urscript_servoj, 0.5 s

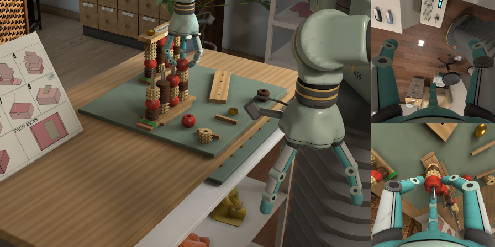R joints 93 81 -94 97 -124 108 83, 405 -528 155, 0 0 -100, 21 98 0, 40, tips 0 -29 146, 25 14 146, -24 14 145. L joints -22 126 28 115 -86 92 -81, 390 357 310, 0 0 -100, 0 -100 0, 142, tips 0 82 147, 71 -41 147, -71 -41 147. Torso joints 427. Base. Camera 731 1064 826, -19 -86 -48, -98 19 3
servoj([1.6299, 1.4208, -1.6345, 1.6913, -2.1678, 1.8932, 1.4496]) # right
rq_move(182) # right
set_thumb([0.000, -0.029, 0.146]) # right
set_index([0.025, 0.014, 0.146]) # right
set_middle([-0.024, 0.014, 0.145]) # right
servoj([-0.3882, 2.2066, 0.4848, 1.9992, -1.5088, 1.6133, -1.4082]) # left
rq_move(0) # left
set_thumb([0.000, 0.082, 0.147]) # left
set_index([0.071, -0.041, 0.147]) # left
set_middle([-0.071, -0.041, 0.147]) # left
set_torso([0.427])
set_base([0.000, 0.000, 0.0000])

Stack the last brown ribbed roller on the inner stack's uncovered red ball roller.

servoj([1.7566, 1.5617, -1.5781, 1.8740, -2.2630, 2.1567, 1.3549]) # right
rq_move(148) # right
set_thumb([0.000, -0.038, 0.147]) # right
set_index([0.033, 0.019, 0.147]) # right
set_middle([-0.033, 0.019, 0.147]) # right
servoj([-0.3852, 2.2054, 0.4844, 2.0023, -1.5094, 1.6139, -1.4065]) # left
set_base([0.000, 0.000, -0.0002])
